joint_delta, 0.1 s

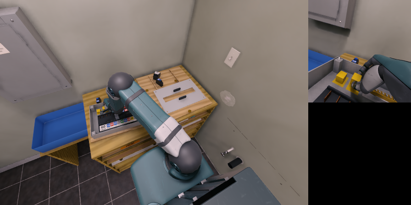R joints -22 63 98 -37 34, 656 273 63, 23 46 -86, 97 -9 21, 11, tips 15 29 124, 16 65 125, 6 45 63. Torso joints 748. Base. Head -24 54. Camera 7 143 870, 54 -24 -81, -41 -91 0

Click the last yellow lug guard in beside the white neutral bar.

R500500500499500489t501515496i501484495m500500500 B500500500 E500500
